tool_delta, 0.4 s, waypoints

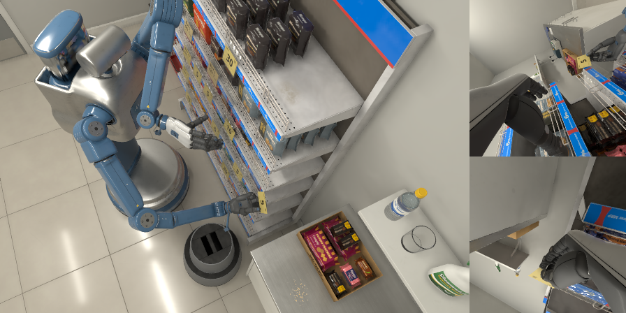R 192 1636 551, 36 -87 -33, 90 24 36, 0, tips 21 58 176, 33 73 177, 9 76 177, -14 61 80, -31 59 72. L -49 1299 789, 91 20 38, -39 5 92, 136, tips 21 16 175, 30 -148 177, 6 -149 178, -18 -150 173, -40 -147 146. Camera 2550, 4 89 46, 100 -4 0

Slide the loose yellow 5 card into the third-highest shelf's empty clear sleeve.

R500504504483498515501t502515494i498490496m499493497r500500500l501500500 L500500500
